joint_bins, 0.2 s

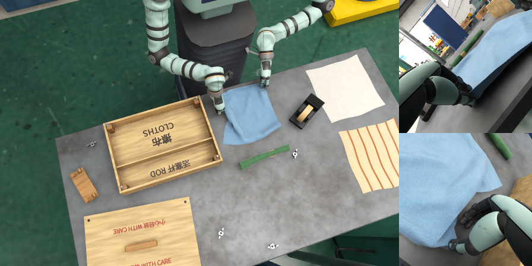R joints 16 14 -29 111 51 -123 80, 372 -111 866, -32 1 -95, 95 0 -32, 28, tips 13 17 105, 17 56 105, 4 59 105. L joints 23 47 -73 126 -1 -82 105, 345 112 871, 34 -7 -94, -92 20 -35, 0, tips 12 -36 106, 19 -43 106, 2 -41 106. Torso joints 337. Base. Camera 848 -361 2091, -29 10 -95, 31 95 1

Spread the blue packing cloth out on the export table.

125 129 128 132 128 127 128 131 128 128 128 129 130 127 128 129 128 128 129 128 129 128 129 128 0 128 128 128 128 128 128 128 128 128 128 128 128 128
